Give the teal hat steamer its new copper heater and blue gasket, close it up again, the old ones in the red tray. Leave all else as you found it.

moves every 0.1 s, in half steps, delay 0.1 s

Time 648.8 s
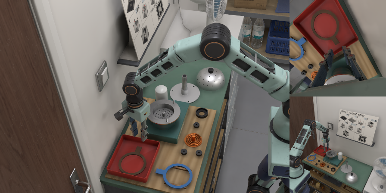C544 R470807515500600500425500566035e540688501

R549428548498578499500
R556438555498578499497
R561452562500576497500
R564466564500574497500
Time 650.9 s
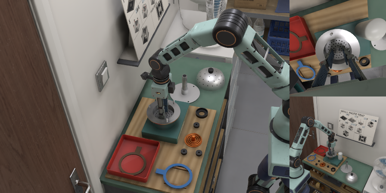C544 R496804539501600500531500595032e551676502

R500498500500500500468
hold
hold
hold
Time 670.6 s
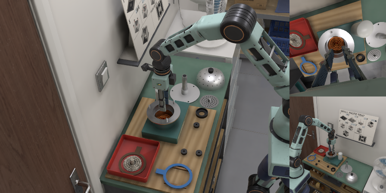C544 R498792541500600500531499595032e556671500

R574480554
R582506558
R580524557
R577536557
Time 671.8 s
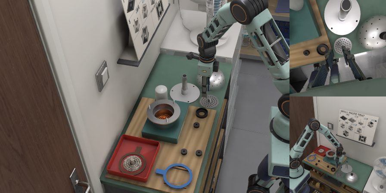C544 R546812574501600499531500595032e568672523

R519538515
R510524507
R503510502
hold
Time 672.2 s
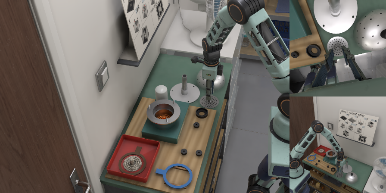C544 R550819577501600499531500595032e568676531

hold
hold
R499516502
R497532500
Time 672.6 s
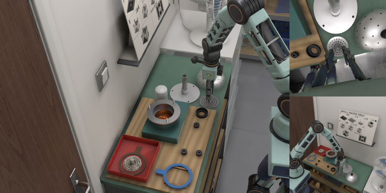C544 R550819577501600500531500595032e568676531

R497534500
R500524500
hold
R500502500
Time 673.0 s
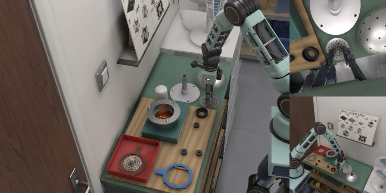C544 R549826577501600500531500595032e565680534

hold
R500500500500500500468
hold
hold
hold
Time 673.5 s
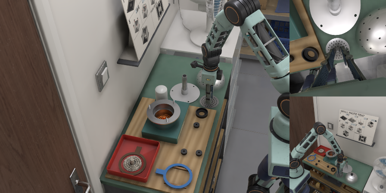C544 R549826577501600500531500595021e565681534

hold
hold
hold
hold
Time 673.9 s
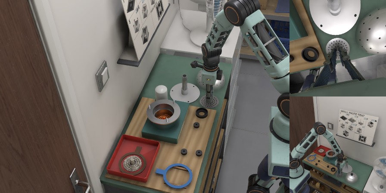C544 R549826577501600500531500595013e565681534

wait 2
R498474499
R494446495e508470463
R483422487e510458445
R468410476
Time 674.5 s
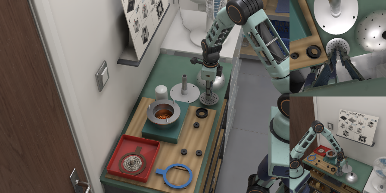C544 R549820577501600500531500595013e567677531

R454410467
R445420460
R434428454
R429436451
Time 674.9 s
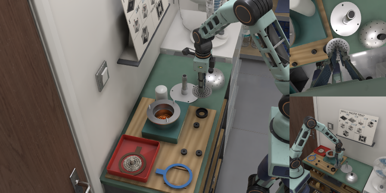C544 R538799569501600500532500595013e569668517

R425444447
R421454445
R420462441
R418468439
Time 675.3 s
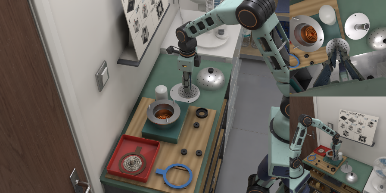C544 R521788558501600500532499595013e569665507

R415480440
R414492439
R424512444
R439528455
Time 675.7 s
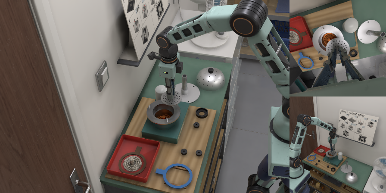C544 R504784546502600500532499595013e563667501

R464536475
R485532491
R497518498
hold
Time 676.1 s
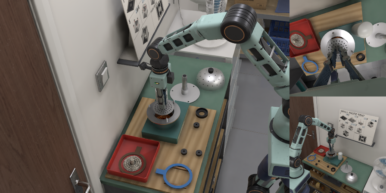C544 R495791539501600500532499595013e556671500

hold
hold
R500510500
R500522500
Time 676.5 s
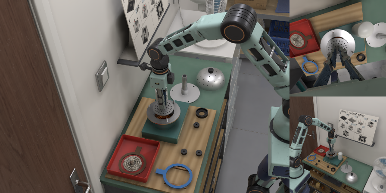C544 R495792539501600500532500595013e556671500

R500532500
R500536500
R500536500
R500532500
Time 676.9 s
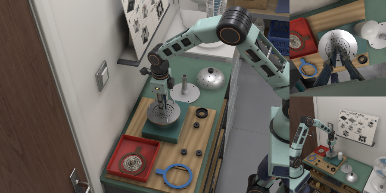C544 R495799539501600500532500595013e553674501

R501526498
R500518500
R502508501
hold
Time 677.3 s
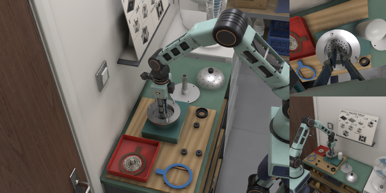C544 R495804539501600500532500595013e551676502

hold
R500502500500500500517
hold
hold
hold
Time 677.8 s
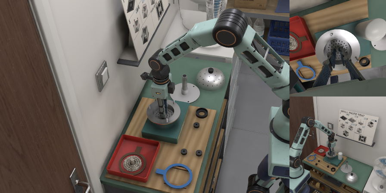C544 R496804539501600500532500595017e551677503

hold
hold
R500488500
R500468500
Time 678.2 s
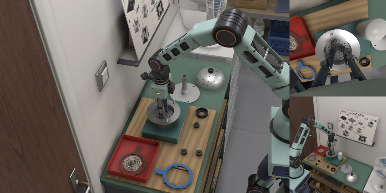C544 R496804539501600500532500595030e551677503

R490458493
R476462479
R468470453500500500503e497496468
R470478424
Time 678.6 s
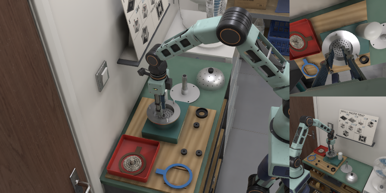C544 R492796536501600500532500595030e553674500

R476486403
R484496399
R487506399
R491514400
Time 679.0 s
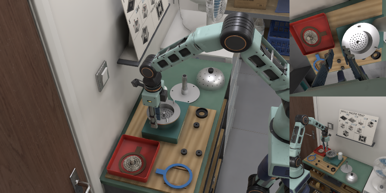C544 R487794516500600501532499595033e554672490

R494522400498500499503
R496532404
R497546409500500500504
R498560418
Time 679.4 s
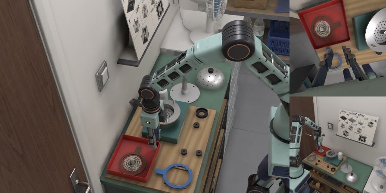C544 R486800494501600501532499595037e553673481

R499568436
R499572459
R500562477
R499546489
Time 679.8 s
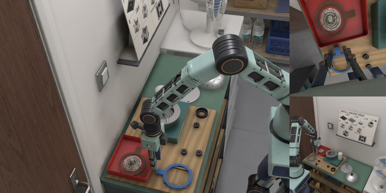C544 R486815482501600501532499595037e546680474

R500526497
hold
R500500500
hold
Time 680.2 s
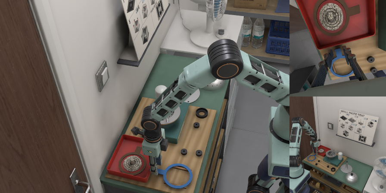C544 R486820481501600501532499595037e543683474

hold
R501510498
R501518498
R501518498500498500500
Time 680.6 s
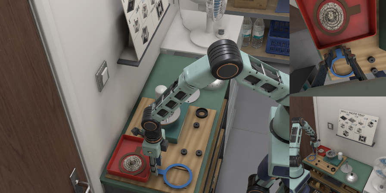C544 R486821481501600501532499595037e543683474

R500514500
R502508501
hold
hold
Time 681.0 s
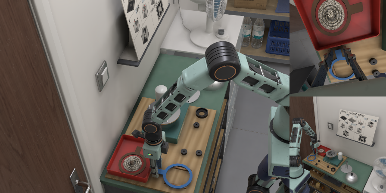C544 R486823481501600501531499595037e541685474

R500500500500500500463
hold
hold
hold
hold
